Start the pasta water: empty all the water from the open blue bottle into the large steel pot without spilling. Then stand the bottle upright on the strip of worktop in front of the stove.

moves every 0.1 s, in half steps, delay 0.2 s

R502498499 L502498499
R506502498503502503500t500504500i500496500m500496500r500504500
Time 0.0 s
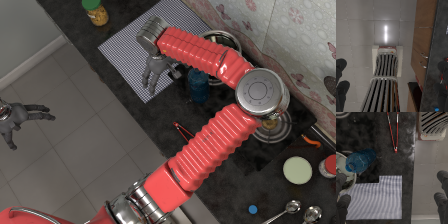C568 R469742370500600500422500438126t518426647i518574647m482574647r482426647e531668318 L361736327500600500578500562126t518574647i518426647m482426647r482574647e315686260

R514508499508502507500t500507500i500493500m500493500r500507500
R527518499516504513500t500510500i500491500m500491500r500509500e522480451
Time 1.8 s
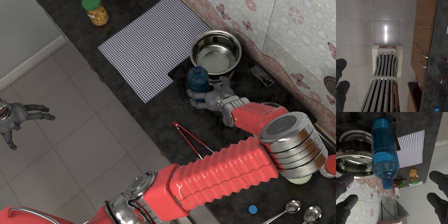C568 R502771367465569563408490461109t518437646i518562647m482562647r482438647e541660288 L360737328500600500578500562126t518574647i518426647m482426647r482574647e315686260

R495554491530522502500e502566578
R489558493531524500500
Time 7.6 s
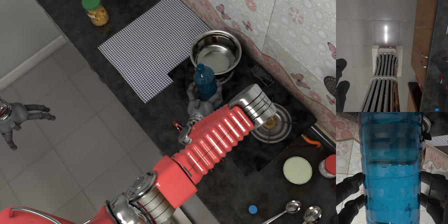C568 R503797382529527592406524523074t519455647i518545647m482544647r482456647e530713327 L361736327500600500578500562126t518574647i518426647m482426647r482574647e315686260

R562486507482514471500
R565486514482514471500
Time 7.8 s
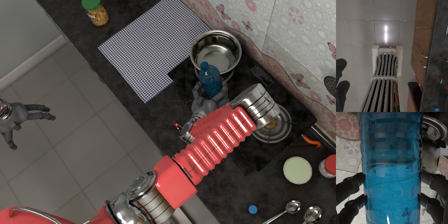C568 R509796382537530588410535526074t519456647i518545647m482544647r482456647e532710326 L361736327500600500578500562126t518574647i518426647m482426647r482574647e315686260

R569486524482512471500
R571486530482512468500
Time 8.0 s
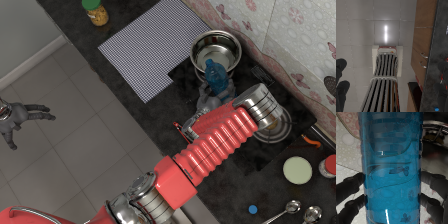C568 R516796383545532583416546528074t519456647i518545647m482544647r482456647e533708325 L361736327500600500578500562126t518574647i518426647m482426647r482574647e315686260

R569484534483512470500
R562484535484510474500
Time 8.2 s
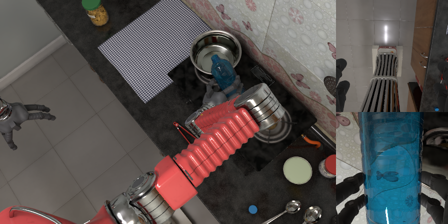C568 R524795386552532579423557528074t519456647i518546647m482545647r482456647e534706325 L361736327500600500578500562126t518574647i518426647m482426647r482574647e315686260

R552484533488506479500
R539486525492504483500
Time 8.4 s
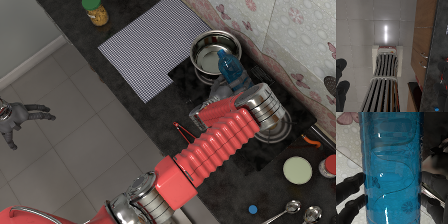C568 R532794390559531575431567527074t519456647i518546647m482545647r482457647e534705324 L361736327500600500578500562126t518574647i518426647m482426647r482574647e315686260

R527488517496504488500
R515490509497502493500
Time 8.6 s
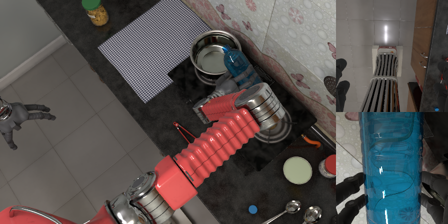C568 R538793394563529572437574525074t519456647i518546647m482545647r482457647e534705324 L361736327500600500578500562126t518574647i518426647m482426647r482574647e315686260

R507490502
hold
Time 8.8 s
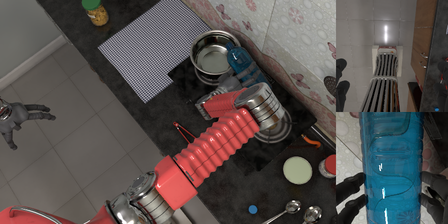C568 R540793395565528571439575525074t519457647i518546647m482545647r482457647e534705325 L361736327500600500578500562126t518574647i518426647m482426647r482574647e315686260

hold
hold
